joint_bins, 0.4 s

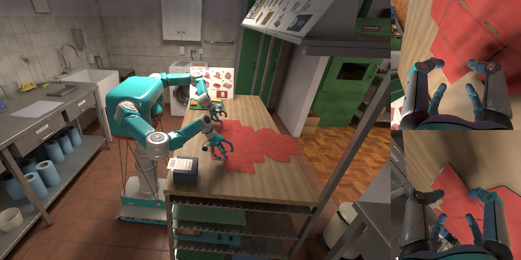R joints 68 63 -62 109 46 -81 -34, 580 -302 56, 62 -18 -76, -3 97 -25, 60, tips 0 -37 123, 37 0 123, 0 37 123, -37 0 123. L joints 91 36 -83 98 -127 89 -8, 564 118 52, 61 23 -76, 5 -96 -26, 60, tips 0 37 123, 36 0 123, 0 -36 123, -37 0 123. Torso joints 375. Base. Camera 479 -1111 688, -7 85 -52, 100 10 3

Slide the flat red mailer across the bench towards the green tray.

122 121 123 123 117 134 131 123 128 128 128 128 128 128 128 128 128 128 128 128 122 119 123 120 120 124 133 121 128 128 128 128 128 128 128 128 128 128 128 128 128 128 128 128
